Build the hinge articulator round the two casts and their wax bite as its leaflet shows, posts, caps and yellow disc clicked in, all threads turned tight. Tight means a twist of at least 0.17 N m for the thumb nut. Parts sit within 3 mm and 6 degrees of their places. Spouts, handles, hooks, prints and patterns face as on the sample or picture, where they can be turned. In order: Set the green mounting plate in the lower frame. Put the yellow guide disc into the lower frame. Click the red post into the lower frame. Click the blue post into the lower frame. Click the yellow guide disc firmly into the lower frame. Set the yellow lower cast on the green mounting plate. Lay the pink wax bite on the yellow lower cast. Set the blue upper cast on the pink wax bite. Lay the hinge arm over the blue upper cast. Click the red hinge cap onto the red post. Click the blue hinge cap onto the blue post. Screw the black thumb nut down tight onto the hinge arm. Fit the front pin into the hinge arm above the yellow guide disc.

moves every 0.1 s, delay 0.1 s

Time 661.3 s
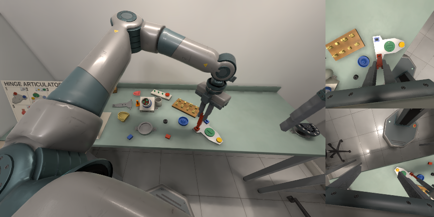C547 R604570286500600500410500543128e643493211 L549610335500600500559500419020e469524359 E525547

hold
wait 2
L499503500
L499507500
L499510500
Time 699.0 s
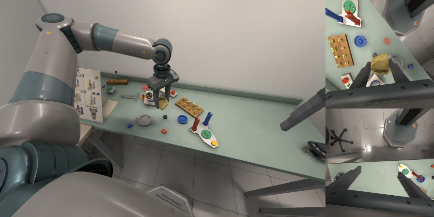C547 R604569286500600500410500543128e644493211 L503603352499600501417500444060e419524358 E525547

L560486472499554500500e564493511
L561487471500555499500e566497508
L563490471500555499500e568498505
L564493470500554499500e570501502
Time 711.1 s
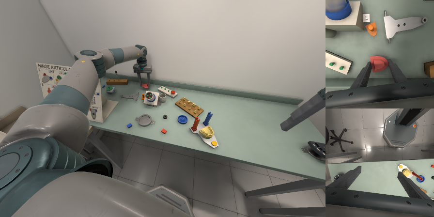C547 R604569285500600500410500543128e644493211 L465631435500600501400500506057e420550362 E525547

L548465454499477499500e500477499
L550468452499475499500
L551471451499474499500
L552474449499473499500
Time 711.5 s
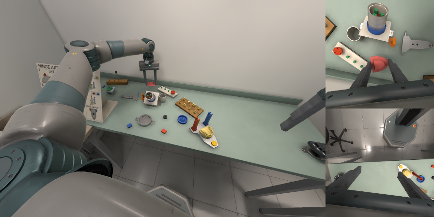C547 R604569285500600500410500543128e644493211 L483618419500600501403500477057e419542361 E525547

L552475449499471499500
L552477448499470500500
L552478448499469500500
L552479447499468500500e529483503
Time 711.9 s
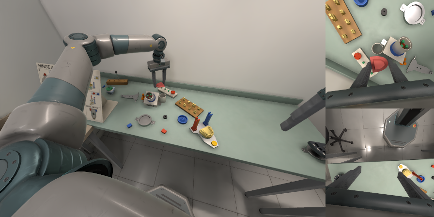C547 R604569285500600500410500543128e644493211 L497611405500600501413500450057e425537362 E525547

L551480447499468499500e530481502
L550481446500467499500e533479501
L549483445500467499500
L549484444500467499500
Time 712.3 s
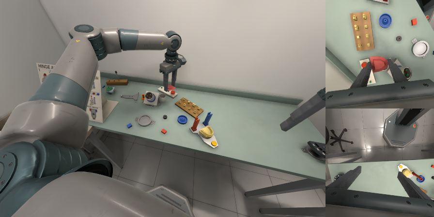C547 R604569285500600500410500543128e644493211 L514605388500600501436500423057e434530362 E525547

L548486443499468499500
L548487442499468500500
L547489441499468500500e546483496
L546491440500469500500e547480493
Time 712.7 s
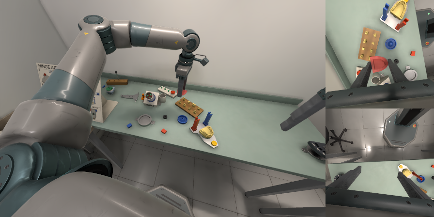C547 R604569285500600500410500543128e644493211 L532601367499600500472500404057e448525361 E525547

L544494439500470499500
L542498438500471499500
L541504438499472499500
L540511438499473499500
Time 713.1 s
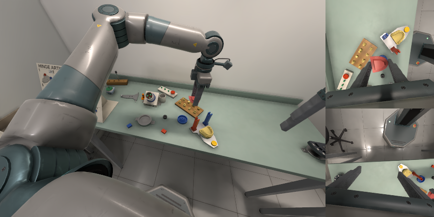C547 R604569286500600500410500543128e643493211 L546600348500600501504501400057e463519359 E525547

L537522441499474499500
L533532446500476500500
L525543457500479500500e545515491
L517549469500482499500e536520494
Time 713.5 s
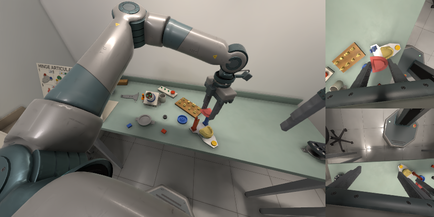C547 R604569286500600500410500543128e643493211 L557607332499600500529501404057e479520355 E525547

L509544482500487499500
L503535491499492499500
L501520497
hold
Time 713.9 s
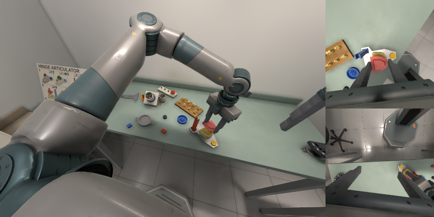C547 R604569286500600500410500543128e643493211 L560621326500600500542500409057e485526355 E525547

hold
hold
hold
L498499500
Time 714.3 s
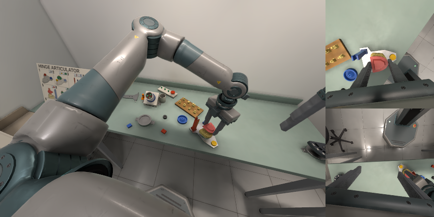C547 R604569286500600500410500543128e643493211 L560623326500600500542500409057e485527355 E525547

hold
hold
L497500501
hold
hold
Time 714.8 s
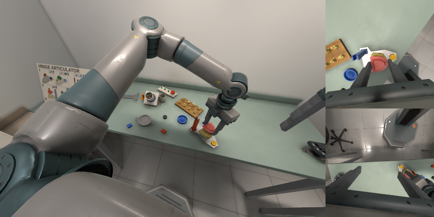C547 R604569286500600500410500543128e643493211 L560623326500600500542500409057e485527355 E525547

hold
hold
L498503500
L497507500501499500500
L497510500
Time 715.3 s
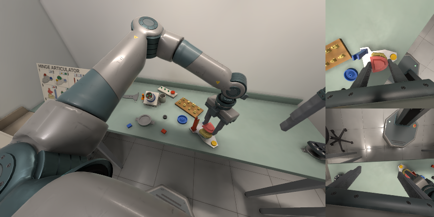C547 R604569286500600500410500543128e643493211 L560623326500600500542500409057e485527355 E525547

L498511499
L499510499
L499508499
hold
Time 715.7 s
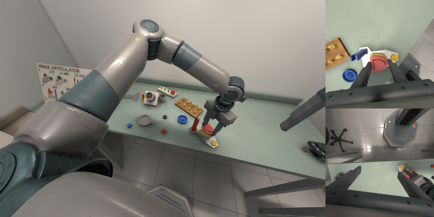C547 R604569286500600500410500543128e643493211 L560627326500600501543501410057e486529355 E525547

hold
L499503500500500500500
hold
hold
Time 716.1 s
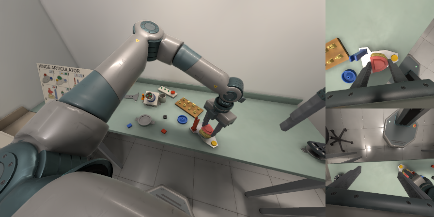C547 R604569286500600500410500543128e644493211 L560627327500600500543500410057e485530356 E525547

hold
L498501500
L498500500501500500512
L498499500
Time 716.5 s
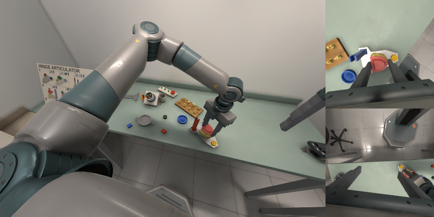C547 R604569286500600500410500543128e643493211 L560627327500600500543500410070e485530356 E525547

hold
hold
L499496499
L499489499
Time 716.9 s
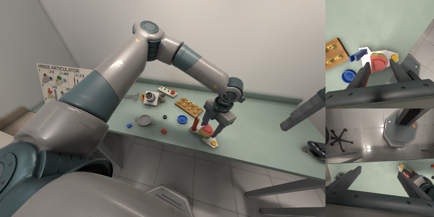C547 R604569286500600500410500543128e643493211 L560627326500600500543500410069e485529355 E525547

L499479500
L497461501
L493448503500501500519
L479446511
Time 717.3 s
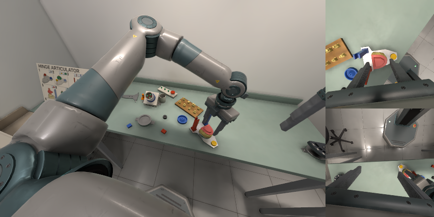C547 R604569286500600500410500543128e643493211 L559617327500600500543500410080e483524355 E525547

L462453521500503500500e455473505
L448465530500503500500
L440474535500504500500
L436482537500504501500
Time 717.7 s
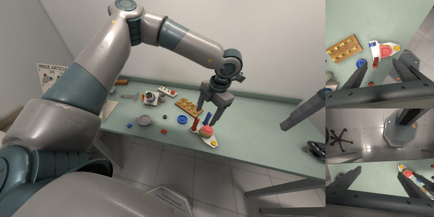C547 R604569286500600500410500543128e643493211 L546604335501600501540500408088e465516357 E525547

L435487537500505501500
L434490537500505501500
L434492538500505501500e429505501
L434493539500505500500e430507497
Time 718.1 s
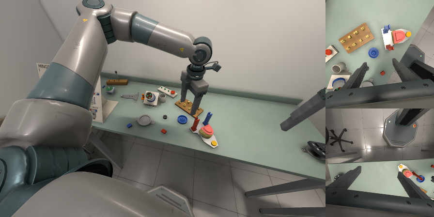C547 R604569286500600500410500543128e644493211 L522600349500600500534500406088e442517359 E525547

L434495539500505500500e432509494
L434496538500505501500e434512492
L434498538500505501500e437515490
L434498538500506501500e440515487
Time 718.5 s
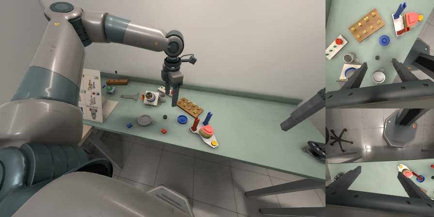C547 R604569286500600500410500543128e644493211 L502599362501600500529500404088e420520357 E525547

L434499539500506501500e443515485
L434500538500506501500e446516483
L434501538501506501500e450516482
L435502538501506500500e454517481
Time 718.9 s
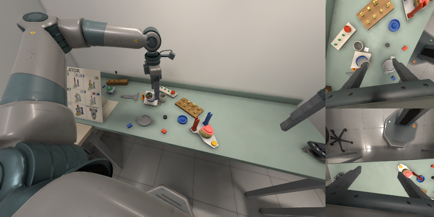C547 R604569286500600500410500543128e644493211 L481599375500600500522500402088e401525351 E525547

L435502538501506500500e458516481
L435502538500506500500
L435503538500506501500
L434505538500506501500
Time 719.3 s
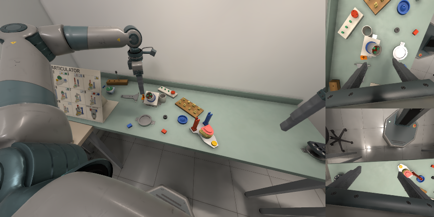C547 R604569286500600500410500543128e644493211 L463600386501600500516500401088e387531345 E525547

L435506538501506501500
L435506538501505501500e479511486
L435506538501505501500e483509488
L435507538501505501500e487509491
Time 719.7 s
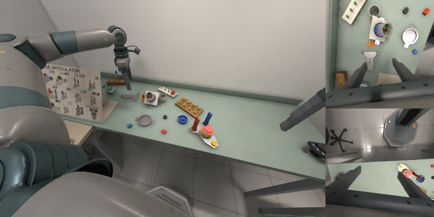C547 R604569286500600500410500543128e644493211 L442603398501600500510500400088e379535340 E525547

L436509538501505501500e491509494
L436511537501505501500e494508496
L436513537501505501500
L437515537501505501500
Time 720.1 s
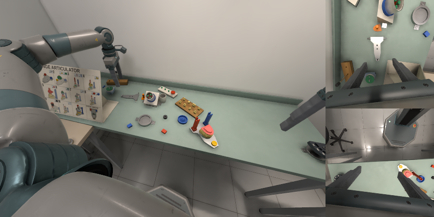C547 R604569286500600500410500543128e644493211 L418607412501600500503500400088e377538338 E525547

L438519536501504501500
L444524534501504501500
L451528529501503501500
L467528520
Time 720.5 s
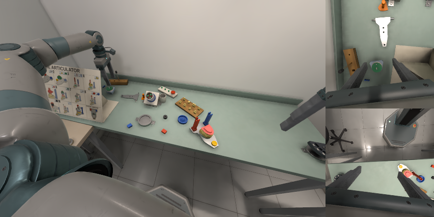C547 R604569286500600500410500543128e644493211 L402614422501600499499499400088e379542340 E525547

L482524511
L494516504
hold
hold
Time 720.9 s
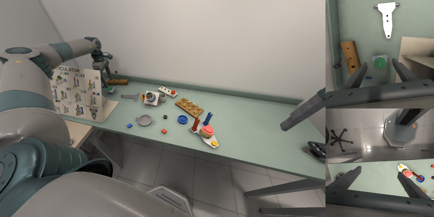C547 R604569286500600500410500543128e644493211 L397620425500600500498500400088e380544342 E525547

hold
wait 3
L502498498
L503498498
L503498498
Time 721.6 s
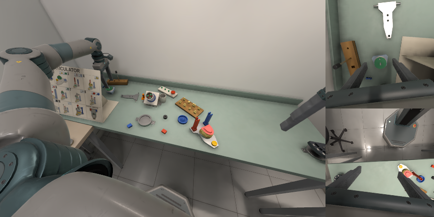C547 R604569286500600500410500543128e644493211 L398621425500600500499500400088e380545342 E525547

L502498498500501500500
hold
hold
hold
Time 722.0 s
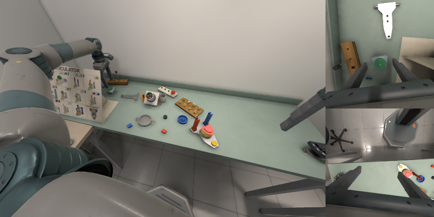C547 R604569286500600500410500543128e644493211 L398621425500600500498500400088e380544342 E525547

L501504499
L502511498
L502523498500501500500
L501533498e505509504
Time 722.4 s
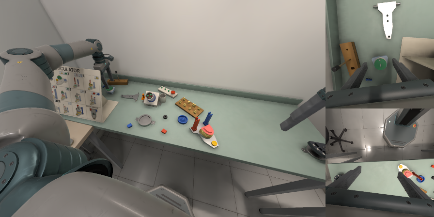C547 R604569286500600500410500543128e644493211 L398624425500600500497500400088e380546342 E525547

L501535499
L500532499
L501523499
L500515498
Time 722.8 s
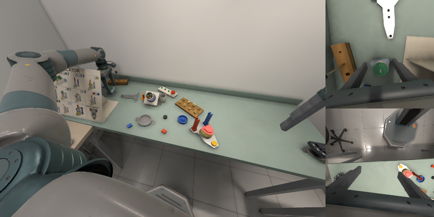C547 R604569286500600500410500543128e644493211 L398635425500600500497500400088e382549343 E525547

L500508499
hold
hold
hold
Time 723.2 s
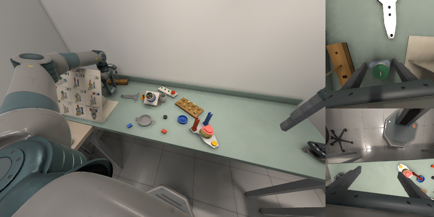C547 R604569286500600500410500543128e644493211 L398637425500600500497500400088e382550343 E525547

L501498498500500500460
L501498498500500500460
L501498498500500500460
L501498498500500500490
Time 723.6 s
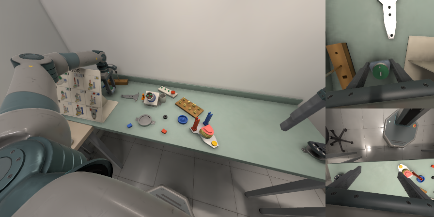C547 R604569286500600500410500543128e644493211 L398637425500600500497500400071e382550343 E525547

L500498498500500500490
L500498499500500500490
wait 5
L501490498
L503480497501498500500
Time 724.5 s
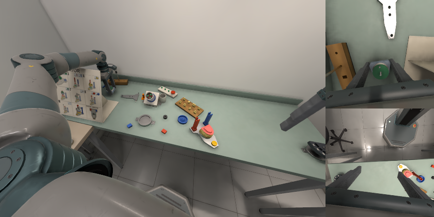C547 R604569286500600500410500543128e644493211 L398637425500600500497500400071e382550343 E525547

L514467491501495500500
L527458483500491500500
L542454475500487500500
L550457469500485500500
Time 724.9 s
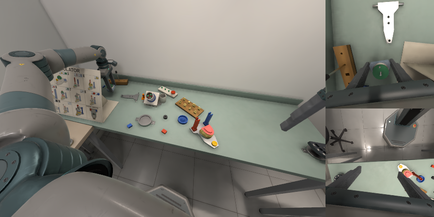C547 R604569285500600500410500543128e644493211 L405626421500600500505500400071e379546340 E525547

L556462466500483500500e496484495
L558467464500482500500e499485497
L560470463499480499500e504484501
L561472463499479499500
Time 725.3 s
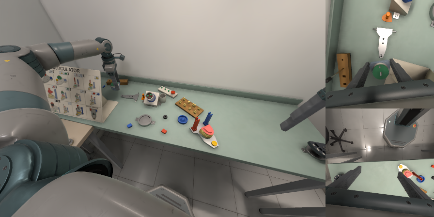C547 R604569286500600500410500543128e644493211 L423615410500600501525501403071e377541338 E525547

L562474462499479499500
L562475462499478500500
L563477462500477500500
L563478462500476500500e522484514
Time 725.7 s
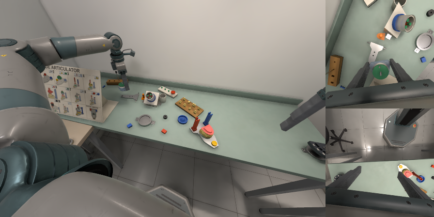C547 R604569286500600500410500543128e644493211 L443608399500600501547501412071e380537340 E525547

L563480461500476500500e527481516
L564481461499476499500e530479517
L564482461499475499500e534479518
L564483461499475499500e538479519
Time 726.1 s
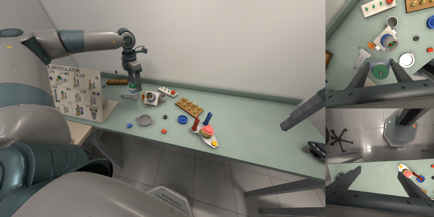C547 R604569286500600500410500543128e644493211 L465602386500600501572501431071e388531345 E525547

L564484461499474500500e542479519
L564485461499475500500e546478519
L564486461500474500500e549478518
L563487461500475500500e552477516
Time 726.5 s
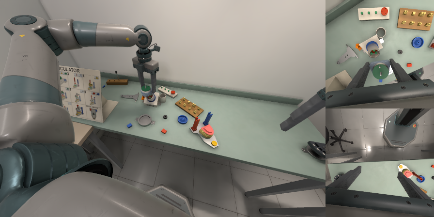C547 R604569286500600500410500543128e644493211 L486598374500600501589501454071e402523351 E525547

L563489461500475500500e555478515
L563491461499475499500e559479513
L564493461499475499500e562479511
L564494461499475499500e564480508
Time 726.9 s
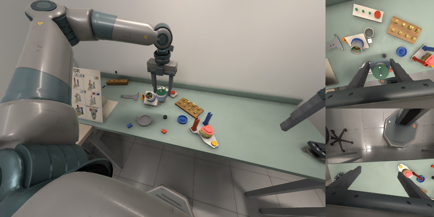C547 R604569286500600500410500543128e644493211 L506595361500600500598500480071e420516355 E525547

L564495461500476500500e567481505
L564497461500477500500e569485503
L563500461500478499500e570486499
L563503461500478499500
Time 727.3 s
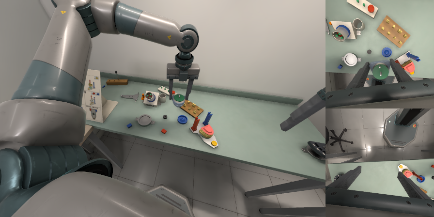C547 R604569286500600500410500543128e644493211 L527595349500600501600500506071e441510356 E525547

L562508462500479499500
L561513462500480499500
L559521464499482499500
L554529466499483499500
